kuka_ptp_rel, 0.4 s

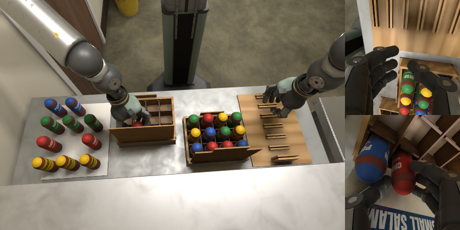R joints 80 53 -112 104 -46 -15 8, 520 -240 111, 22 18 -96, -60 80 1, 35, tips 0 -26 145, 23 20 146, 0 27 147, -23 20 146. L joints 94 36 -118 94 -69 9 -34, 500 230 171, -16 0 -99, 99 -2 -16, 15, tips 0 17 145, 23 -15 146, 0 -15 146, -23 -15 146. Torso joints 929. Base. Camera 767 -141 769, -39 4 -92, 8 100 1

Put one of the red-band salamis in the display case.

R: PTP_REL {A1 -0.17, A2 -0.04, A3 -0.03, A4 -0.15, A5 0.18, A6 -0.03, A7 -0.14}
R: GRIP(37.6)
R: SET_thumb({thumb_x 0.0, thumb_y -10.0, thumb_z 1.9})
R: SET_index({index_x 0.0, index_y 1.8, index_z 0.0})
R: SET_middle({middle_x 0.0, middle_y 10.6, middle_z 2.1})
R: SET_ring({ring_x 0.0, ring_y 3.5, ring_z 0.0})
L: GRIP(15.0)
